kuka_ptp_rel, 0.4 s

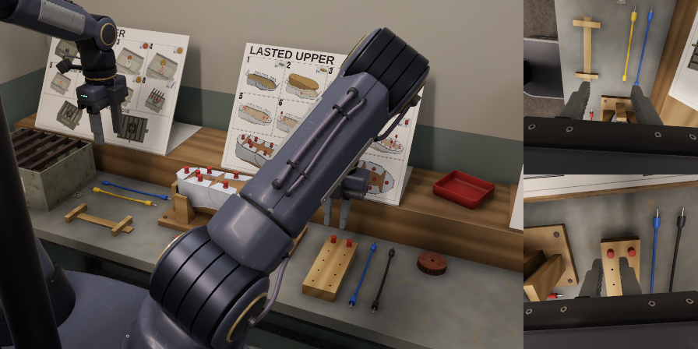R joints 11 47 16 85 -38 56 23, 541 -224 79, 0 0 -100, 1 -100 0, 22. L joints 1 25 -5 91 -20 64 -85, 485 288 200, 0 0 -100, 100 1 0, 54. Torso joints 524. Base. Camera -352 -447 689, 80 35 -49, 40 -91 1

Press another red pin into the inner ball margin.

R: PTP_REL {A1 0.19, A2 0.48, A3 0.12, A4 -0.09, A5 -0.40, A6 -0.28, A7 0.23}
